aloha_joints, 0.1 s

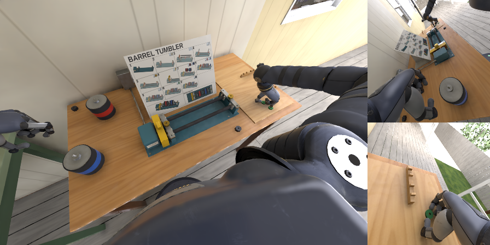R joints 100 86 -128 93 62 -89 139, 335 -637 843, 0 0 -100, -57 -82 0, 13, tips 17 27 106, 17 67 107, 6 43 74, -10 40 66, -21 39 60. L joints 60 78 -47 111 114 -77 -43, 429 302 1041, 0 0 -100, -26 97 0, 21, tips 17 -22 106, 17 -73 107, 6 -43 74, -10 -40 66, -22 -39 59. Torso joints 689. Base. Camera 111 -29 1386, 47 -22 -85, -43 -90 0
[1.046, 1.355, -0.826, 1.944, 1.993, -1.351, -0.757, 0.22, 0.017, -0.022, 0.106, 0.017, -0.073, 0.107, 0.006, -0.043, 0.074, -0.010, -0.040, 0.066, -0.022, -0.039, 0.059, 1.746, 1.505, -2.237, 1.617, 1.087, -1.545, 2.420, 0.13, 0.017, 0.027, 0.106, 0.017, 0.067, 0.107, 0.006, 0.043, 0.074, -0.010, 0.040, 0.066, -0.021, 0.039, 0.060, 0.689, 0.000, 0.000, 0.000]

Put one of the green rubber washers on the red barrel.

[1.048, 1.351, -0.826, 1.943, 1.990, -1.353, -0.754, 0.22, 0.016, -0.021, 0.106, 0.017, -0.073, 0.108, 0.006, -0.043, 0.074, -0.010, -0.040, 0.066, -0.021, -0.039, 0.059, 1.743, 1.501, -2.240, 1.612, 1.092, -1.537, 2.418, 0.10, 0.017, 0.029, 0.106, 0.017, 0.063, 0.107, 0.006, 0.043, 0.074, -0.010, 0.040, 0.066, -0.021, 0.039, 0.059, 0.689, 0.000, 0.000, 0.000]
